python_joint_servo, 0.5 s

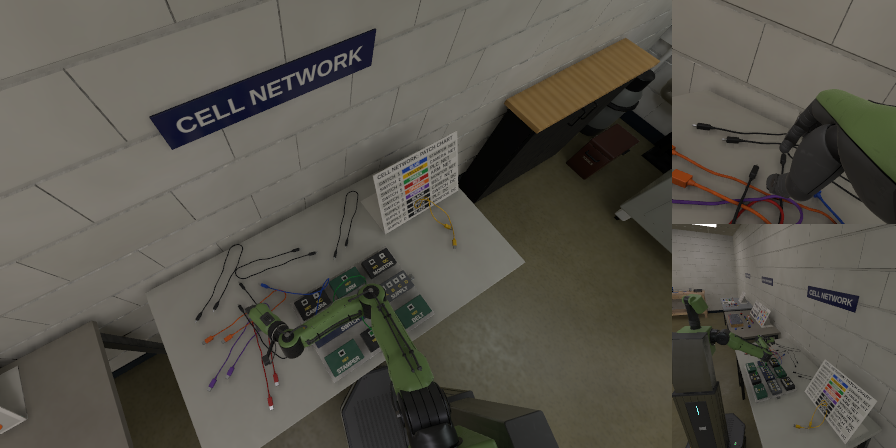R joints -6 61 111 -76 93, 487 -533 964, 40 -26 -88, 35 -84 40, 16, tips 15 25 124, 15 69 125, 6 43 74, -10 40 66. Torso joints 711. Base. Camera 270 -300 2116, -12 -40 -91, -97 25 2
arm.servo_j([-0.106, 1.057, 1.932, -1.318, 1.629])
arm.gripper.move(0.016)
arm.move_thumb(0.015, 0.025, 0.124)
arm.move_index(0.015, 0.069, 0.125)
arm.move_middle(0.006, 0.043, 0.074)
arm.move_ring(-0.010, 0.040, 0.066)
torso.move(0.711)
base.move(0.000, 0.000, 0.000)

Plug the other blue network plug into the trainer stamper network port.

arm.servo_j([-0.104, 1.069, 1.826, -1.423, 1.953])
arm.move_middle(0.006, 0.044, 0.074)
